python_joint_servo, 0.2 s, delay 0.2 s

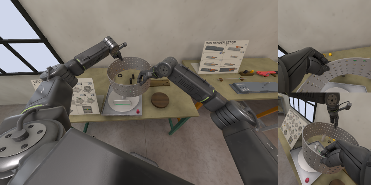R joints 69 8 -69 86 71 -63 29, 489 160 354, -29 24 -93, 66 75 -1, 0, tips 13 35 104, 22 44 104, 5 43 106, -9 36 47, -19 35 42. L joints 69 52 -63 76 45 -67 81, 680 388 355, 27 -24 -93, -66 -75 0, 0, tips 13 -35 104, 20 -43 105, 5 -44 105, -9 -36 47, -18 -36 43. Torso joints 895. Base. Head 21 52. Camera 129 30 758, 58 22 -79, 36 -93 0
right.servo_j([1.200, 0.141, -1.211, 1.500, 1.231, -1.094, 0.507])
right.gripper.move(0.000)
right.move_thumb(0.013, 0.035, 0.104)
right.move_index(0.022, 0.044, 0.104)
right.move_middle(0.005, 0.043, 0.106)
right.move_ring(-0.009, 0.036, 0.047)
right.move_little(-0.019, 0.035, 0.042)
left.servo_j([1.210, 0.904, -1.102, 1.321, 0.788, -1.163, 1.410])
left.gripper.move(0.000)
left.move_thumb(0.013, -0.035, 0.104)
left.move_index(0.020, -0.043, 0.105)
left.move_middle(0.005, -0.044, 0.105)
left.move_ring(-0.009, -0.036, 0.047)
left.move_little(-0.018, -0.036, 0.043)
torso.move(0.895)
base.move(0.000, 0.000, 0.000)
head.move(0.367, 0.899)

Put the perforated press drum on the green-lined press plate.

right.servo_j([1.159, 0.004, -1.240, 1.366, 1.267, -1.054, 0.372])
right.move_thumb(0.017, 0.067, 0.085)
right.move_index(0.017, 0.033, 0.099)
right.move_middle(0.003, 0.023, 0.091)
right.move_ring(-0.009, 0.036, 0.046)
right.move_little(-0.018, 0.035, 0.042)
left.servo_j([1.084, 1.104, -1.074, 1.453, 0.785, -1.136, 1.507])
left.move_thumb(0.019, -0.067, 0.085)
left.move_index(0.016, -0.029, 0.097)
left.move_middle(0.004, -0.027, 0.094)
head.move(0.365, 0.899)
